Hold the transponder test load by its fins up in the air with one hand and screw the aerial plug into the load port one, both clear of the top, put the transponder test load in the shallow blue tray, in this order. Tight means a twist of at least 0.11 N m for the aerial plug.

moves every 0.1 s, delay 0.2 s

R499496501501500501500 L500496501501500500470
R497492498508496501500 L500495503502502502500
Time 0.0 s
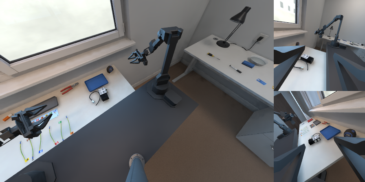C557 R486633413409525468469509595066 L390616293569508572573500431066

R494486494520490501500 L501494508503505505500
R488484487533481501500 L502496514504509510500
R483485480543472502500 L503503520503513513500
R480489475548465502500 L505510524502517516500
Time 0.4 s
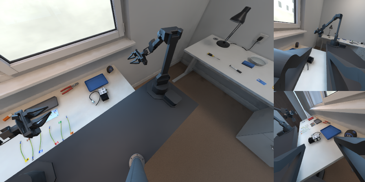C557 R484633412412530464461497592066 L390616295571511570570504428036

R479493472549461503500 L505517526501519517500
R479495472549458505500 L504520526501520518500
R479497472547456507500 L504522524501520518500
R479498472545454508500 L504523523502519517500
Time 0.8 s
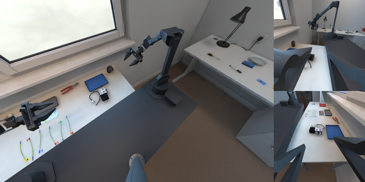C557 R479633403428549451431457558066 L392622302579524556554515417036

R478499471543453509500 L504524523502519517500
R478502471540451510500 L504524524503519517500
R478507471537450510500 L504524525503519517500
R478509472535449510500 L505524525504519517500
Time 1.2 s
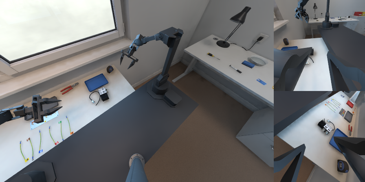C557 R473636394451568445421439494066 L392630309583539539532523408036

R478511473533448510500 L505524525504519517500
R478512473531447511500 L504524524505519516500
R479512473530446511500 L504525524505519516500
R478512473528445511500 L504525523505518516500
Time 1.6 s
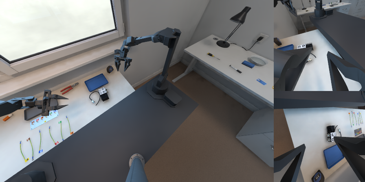C557 R467640385473583452449445434066 L393639316581554524509529405036

R477512473527444511500 L504525523505518516500
R476512473525444510500 L504525523505517515500
R476512472525443510500 L504525523506517515500
R475512471524443509500 L504525523506516514500
